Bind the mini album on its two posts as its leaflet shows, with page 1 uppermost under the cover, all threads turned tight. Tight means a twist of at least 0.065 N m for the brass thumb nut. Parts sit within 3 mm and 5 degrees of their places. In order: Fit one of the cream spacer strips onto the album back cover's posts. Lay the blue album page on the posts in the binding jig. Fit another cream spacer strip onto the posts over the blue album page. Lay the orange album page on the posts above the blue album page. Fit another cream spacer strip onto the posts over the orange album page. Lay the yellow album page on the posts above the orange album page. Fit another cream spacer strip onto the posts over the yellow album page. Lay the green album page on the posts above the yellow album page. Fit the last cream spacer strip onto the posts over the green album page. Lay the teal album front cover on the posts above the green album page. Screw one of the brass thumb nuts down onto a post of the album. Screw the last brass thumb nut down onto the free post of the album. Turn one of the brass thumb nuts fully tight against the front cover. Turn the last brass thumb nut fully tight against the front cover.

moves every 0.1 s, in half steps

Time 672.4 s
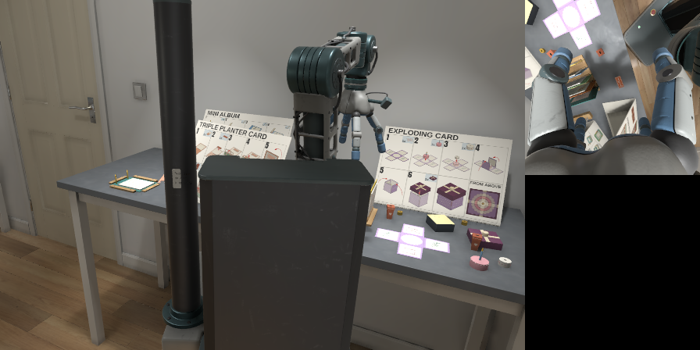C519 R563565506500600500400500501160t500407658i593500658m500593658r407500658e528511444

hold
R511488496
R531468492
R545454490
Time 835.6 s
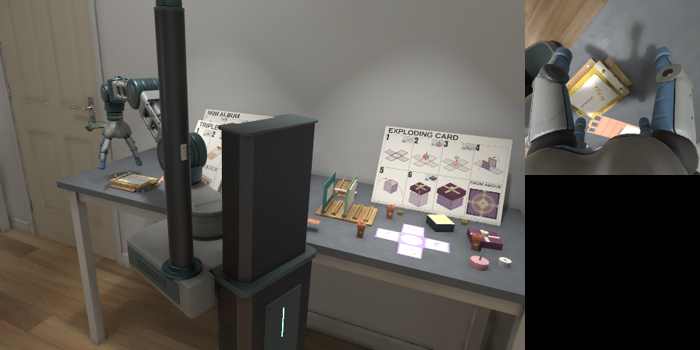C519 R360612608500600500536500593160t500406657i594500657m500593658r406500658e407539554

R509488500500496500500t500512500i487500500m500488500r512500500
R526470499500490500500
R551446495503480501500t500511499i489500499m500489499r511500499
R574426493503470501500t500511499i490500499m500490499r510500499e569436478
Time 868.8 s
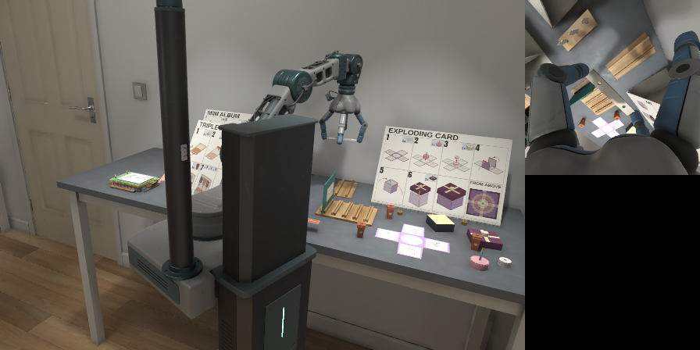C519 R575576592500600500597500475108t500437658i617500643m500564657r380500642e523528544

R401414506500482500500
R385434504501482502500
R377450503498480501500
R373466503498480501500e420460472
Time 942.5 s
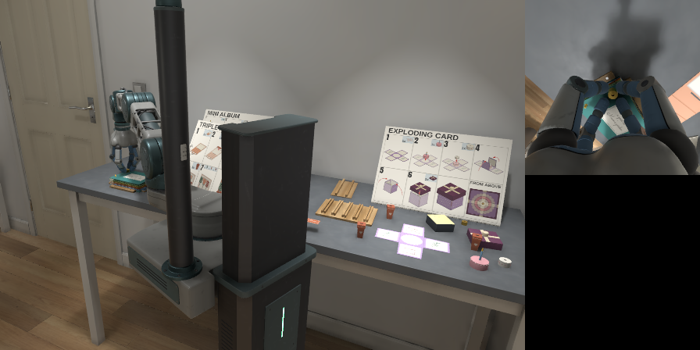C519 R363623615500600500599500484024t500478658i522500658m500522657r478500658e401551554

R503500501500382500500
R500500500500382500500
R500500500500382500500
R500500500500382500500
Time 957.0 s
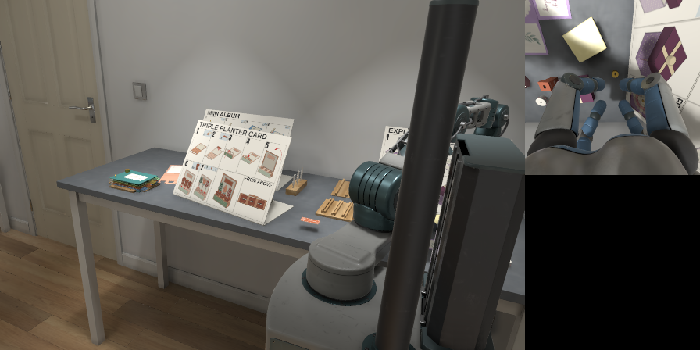C519 R674609531500600500593500536040t500470658i529500657m500529658r471500657e616542486

hold
R498530502t500505500i495500500m500494500r505500500 B500500500
R496560506
R497574508t500505500r505500500
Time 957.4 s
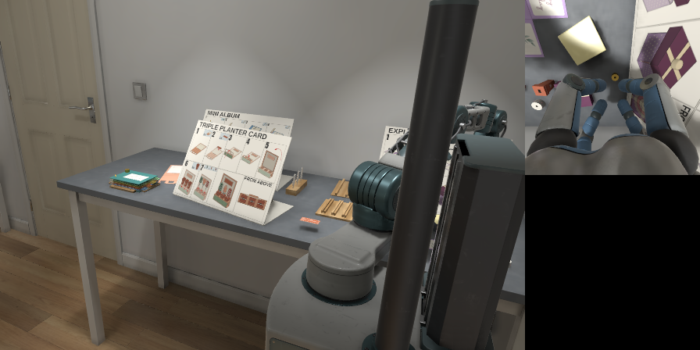C519 R673616531500600500593500536032t500474658i526500657m500525658r474500658e617543487

R499568508t500503499i496500499m500496499r504500499
R496556506t500505498i492500497m500492497r508500497
R498544504t500501500i499500500m500501500r501500500
R500532502t500499501m500502501r498500501
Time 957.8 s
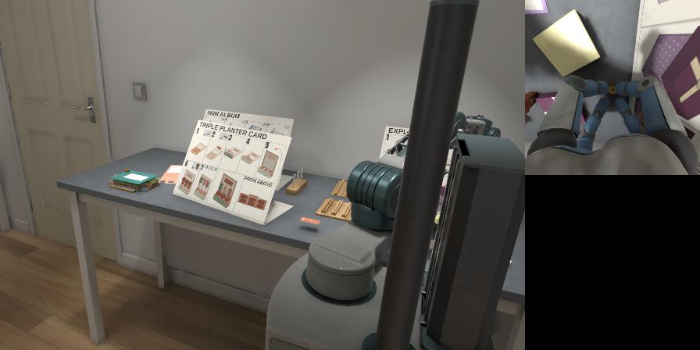C519 R673627533500600500593500536023t500478656i521500656m500520656r479500656e617547489

R500524500
R500516500i502500501r498500501
R500510500m500501500
hold
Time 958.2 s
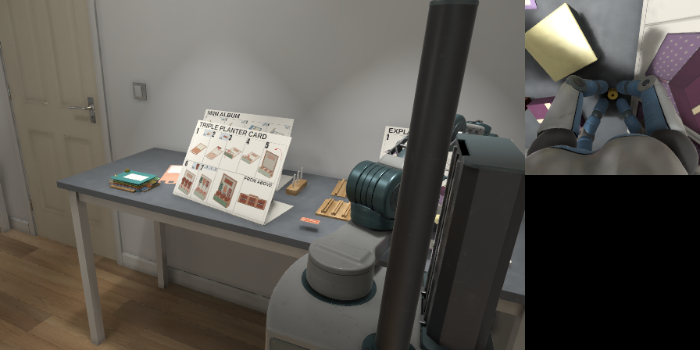C519 R673632533500600500593500536028t500476658i523500657m500523658r476500658e618549490

hold
hold
Rt500505500i495500500m500495500r505500500
hold
Rt500505500i495500500m500495500r506500500
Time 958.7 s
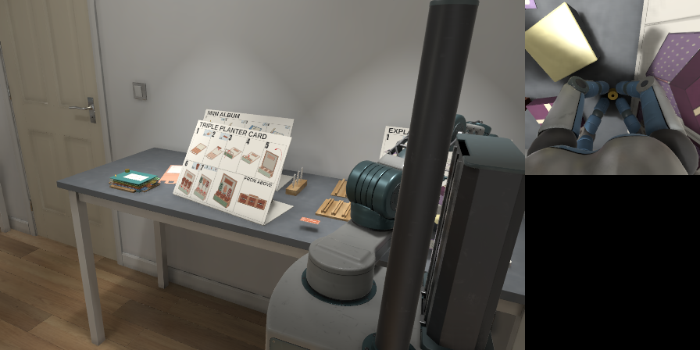C519 R673632533500600500593500536023t500479658i521500657m500521658r478500658e618549490

Rt500505500i495500500m500495500r506500500
Rt500505500i495500500m500495500r506500500
Rt500506500i495500500m500495500r506500500
Rt500502498i497500498m500497498r504500498
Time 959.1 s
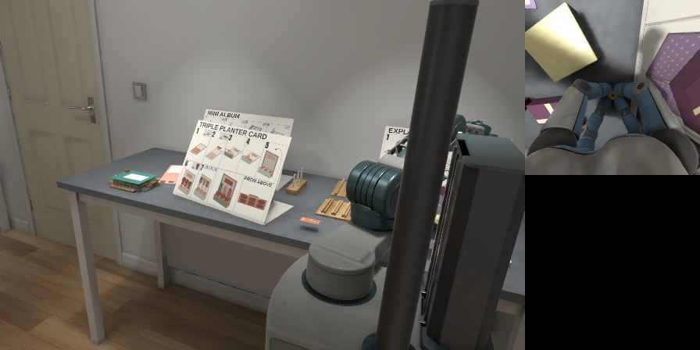C519 R673632533501600500593500536013t500484658i517500658m500517658r484500659e618549490

Rt500505496i492500495m500492495r508500495
Rm500491495r509500495
Rt500505498m500492496
Rr508500496
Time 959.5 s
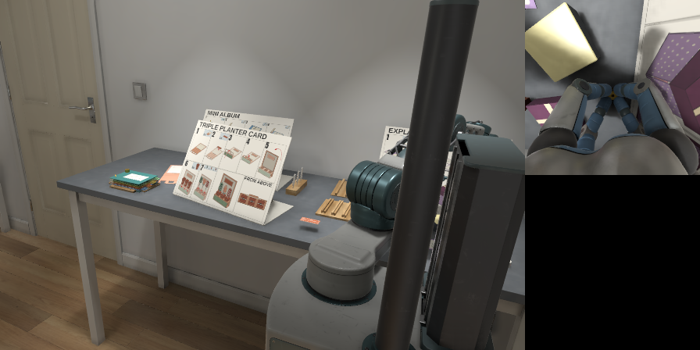C519 R673632533500600500593500536012t500485657i516500657m500516657r485500658e618549490

Rt500504498i493500497
hold
R500496500
R498476498
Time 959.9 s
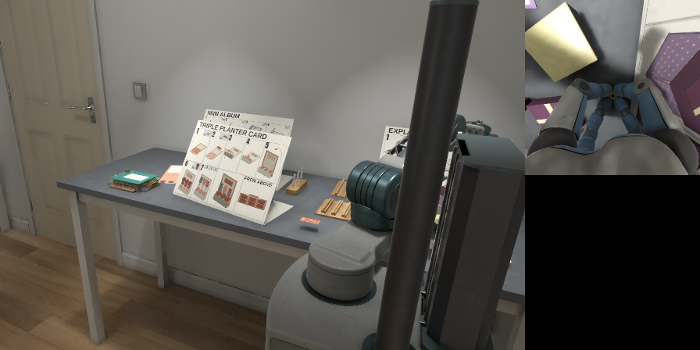C519 R673632533500600500593500536012t500485657i516500657m500516657r485500658e618549490

R496450496
R487422487
R478406475
R468402464
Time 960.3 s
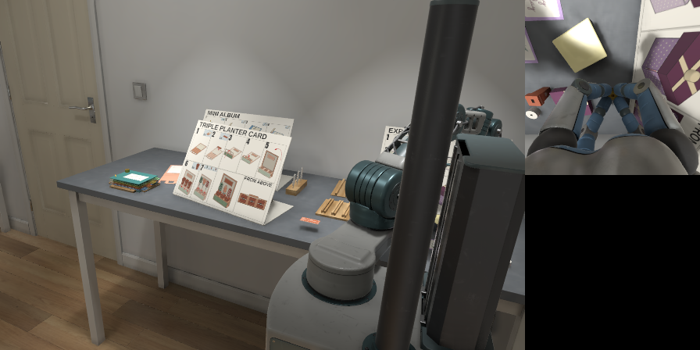C519 R671617530501600500593499536012t500485657i516500657m500516657r485500658e614540487

R459410457
R463430460
R472450472
R487474485
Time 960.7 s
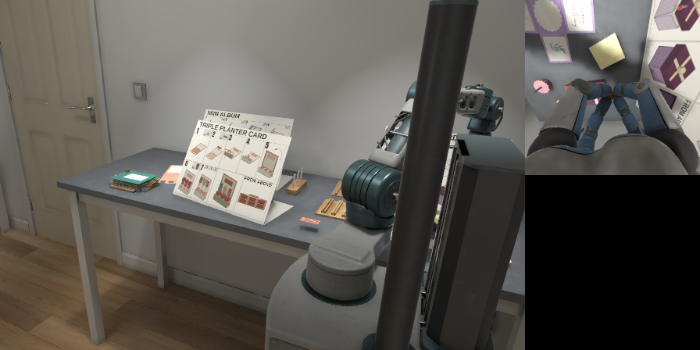C519 R663602523501600500593499536012t500485657i516500657m500516657r485500658e605527480

hold
hold
R500500500500500502500
hold
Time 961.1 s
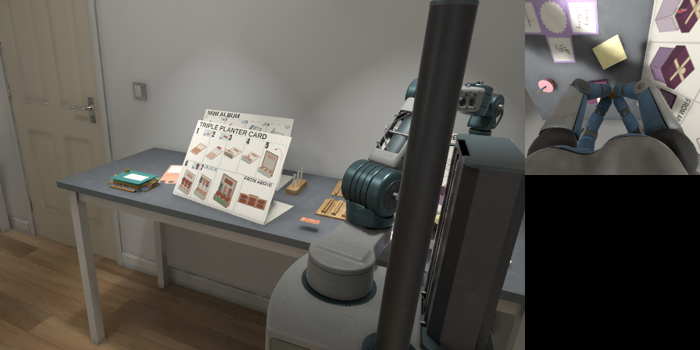C519 R663601522500600500593500536012t500485657i516500657m500516657r485500658e604527480

hold
hold
B502500499
B509500495
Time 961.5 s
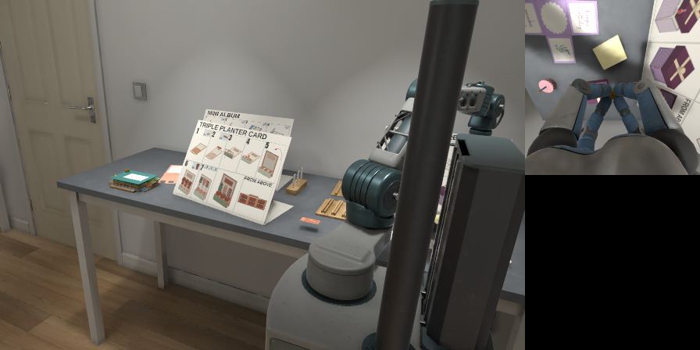C519 R663601522500600500593500536012t500485657i516500657m500516657r485500658e604527480

R498500500 B518500490
B528500485
B537499481
B544499477
